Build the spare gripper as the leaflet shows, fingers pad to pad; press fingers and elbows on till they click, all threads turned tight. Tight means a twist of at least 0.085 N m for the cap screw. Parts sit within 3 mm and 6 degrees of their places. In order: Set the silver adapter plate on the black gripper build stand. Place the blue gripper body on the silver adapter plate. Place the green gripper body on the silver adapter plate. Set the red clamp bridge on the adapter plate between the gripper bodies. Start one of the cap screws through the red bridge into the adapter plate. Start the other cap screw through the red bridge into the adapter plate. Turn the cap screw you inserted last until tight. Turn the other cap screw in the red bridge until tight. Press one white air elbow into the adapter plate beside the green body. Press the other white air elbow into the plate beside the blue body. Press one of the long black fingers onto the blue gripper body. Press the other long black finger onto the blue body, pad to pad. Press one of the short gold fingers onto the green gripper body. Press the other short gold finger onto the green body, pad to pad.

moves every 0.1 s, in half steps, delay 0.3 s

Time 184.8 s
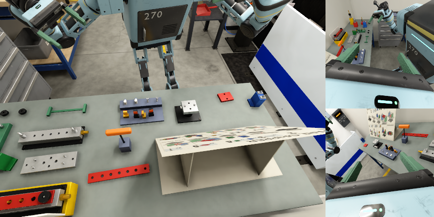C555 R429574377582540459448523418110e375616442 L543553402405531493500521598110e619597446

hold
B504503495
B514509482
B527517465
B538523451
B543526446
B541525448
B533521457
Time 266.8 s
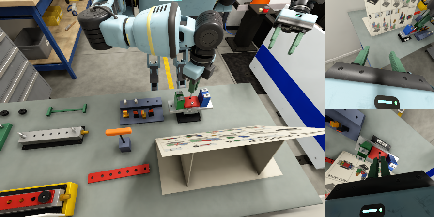C555 R534606345500600500562500578009e459562364 L613586377465565432411500546058e662554485

hold
R501502501
R499508501
R499512501501500501500
R499512501
R501510501
R500510500
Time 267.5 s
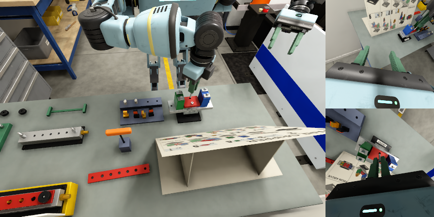C555 R534606345500600499562500578009e459562364 L613586377465565432411500546058e662554485

R500512500
R500512500
R500510500
R500510500
R500512500
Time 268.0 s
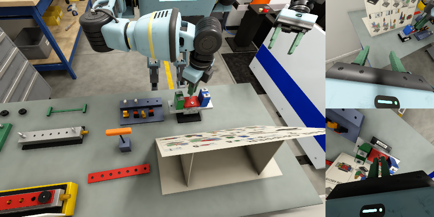C555 R534610346500600500562500578009e460564364 L613586377465565432411500546058e662554485

R500512500
R500510500
R499510501
R499512501
R500512500
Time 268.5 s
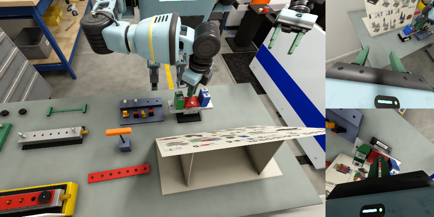C555 R534612346500600500562500578009e459565364 L613586377465565432411500546058e662554485

R500512500
R500510500
R500510500
R500510500
R500512500
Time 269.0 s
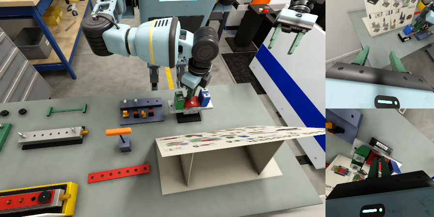C555 R534616346500600500562500578009e459567364 L613586377465565432411500546058e662554485

R500500500
hold
hold
hold
hold
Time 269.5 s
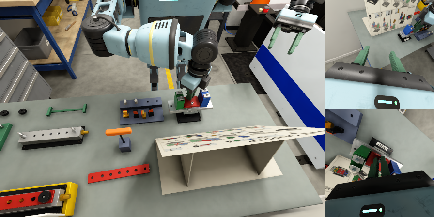C555 R534617346500600500562500578008e459568364 L613586377465565432411500546058e662554485

R500500500500516500500
R500500500500536500500
R500500500500570500500
R500500500497602500500
R500500500497616500500
R500500500499618499500
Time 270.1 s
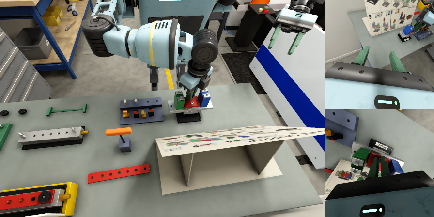C555 R534617346500600500576500565008e459568364 L613586377465565432411500546058e662554485

R499500499499620499500
R499500499497620500500
R499500499497620500500
R497500500497620500500
R497500500499620499500
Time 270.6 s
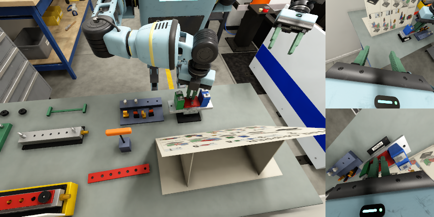C555 R534617346500600500593500464008e459569364 L613586377465564432411500546058e662554485

R497500500499618499500
R497500500499618501500e500496500
R496500502499620501500
R496500502499620501500
R496500502499620501500
